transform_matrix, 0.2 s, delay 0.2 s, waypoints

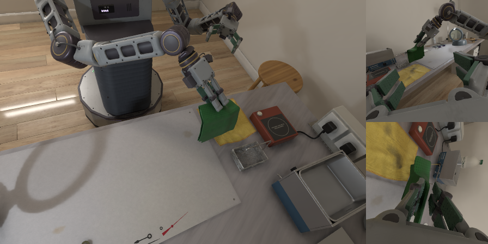R 765 175 175, 67 45 -59, 65 5 76, 20. L 469 360 153, 76 -65 -7, -63 -76 15, 112. Camera 1093 -167 691, -46 33 -82, 38 91 15
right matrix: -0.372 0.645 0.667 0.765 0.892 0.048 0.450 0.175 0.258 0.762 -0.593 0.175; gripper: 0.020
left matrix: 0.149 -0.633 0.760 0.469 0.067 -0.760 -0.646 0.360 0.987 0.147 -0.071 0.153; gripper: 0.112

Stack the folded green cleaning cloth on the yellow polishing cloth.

right matrix: -0.429 0.614 0.662 0.787 0.868 0.077 0.491 0.253 0.251 0.786 -0.566 0.165; gripper: 0.000
left matrix: 0.147 -0.633 0.760 0.469 0.066 -0.760 -0.647 0.359 0.987 0.145 -0.070 0.154
